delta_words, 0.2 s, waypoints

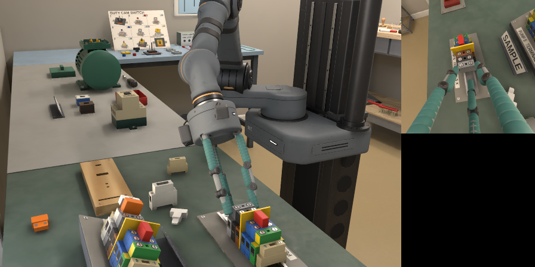R 72 386 657, 25 76 -60, -65 -32 -69, 47. Base. Camera 437, 0 35 94, 100 -1 0

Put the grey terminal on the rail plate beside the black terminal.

R down 15 tipaway 1 tipleft 1 close 14 B500500500
